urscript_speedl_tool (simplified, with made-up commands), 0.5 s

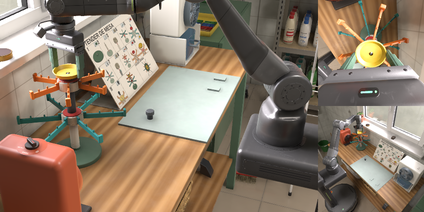R -270 553 1213, 0 100 0, -86 0 52, 88. Base. Camera 859, 0 49 87, 100 -1 0

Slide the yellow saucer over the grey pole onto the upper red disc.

speedl(in_tool([0.000, 0.000, 0.021, 0.00, 0.00, 0.00]), a=5)
rq_move(74)
set_base([0.000, 0.000, 0.000])
